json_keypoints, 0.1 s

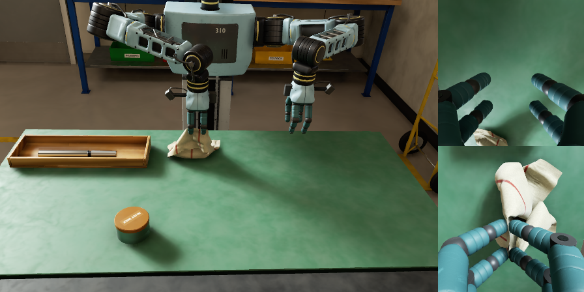R 464 -40 107, -1 0 -100, -100 0 1, 0, tips 19 -10 129, 19 5 128, -19 5 129, -19 -10 129. L 483 250 142, 0 0 -100, 100 -1 0, 44, tips 18 30 131, 19 -30 131, -19 -30 131, -19 31 131. Base. Camera 1448 -41 706, -83 6 -56, 4 100 4
{"right": {"points": [465.2, -40.1, 226.6, 474.0, -40.3, 106.5, 454.0, -40.3, 106.7], "thumb": [18.9, -10.1, 128.5], "index": [18.6, 4.8, 127.9], "middle": [-18.6, 4.7, 128.7], "ring": [-18.6, -9.6, 128.7]}, "left": {"points": [482.6, 250.5, 261.8, 514.9, 250.0, 141.8, 450.4, 250.3, 141.8], "thumb": [18.2, 30.3, 131.1], "index": [18.6, -30.3, 130.9], "middle": [-18.6, -30.1, 130.8], "ring": [-18.6, 30.6, 131.0]}, "base": [0.0, 0.0, 0.000]}

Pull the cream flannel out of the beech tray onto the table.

{"right": {"points": [490.4, -40.7, 201.0, 500.0, -40.7, 81.0, 480.0, -40.6, 81.0], "thumb": [18.9, 15.9, 112.5], "index": [18.6, -29.4, 99.4], "middle": [-18.6, -32.1, 97.7], "ring": [-18.6, 27.2, 100.1]}, "left": {"points": [482.8, 250.4, 261.6, 514.9, 249.9, 141.7, 450.8, 250.3, 141.6], "thumb": [18.2, 30.9, 130.8], "index": [18.6, -30.7, 130.8], "middle": [-18.6, -29.8, 130.8], "ring": [-18.6, 30.3, 131.0]}, "base": [0.0, 0.1, 0.000]}
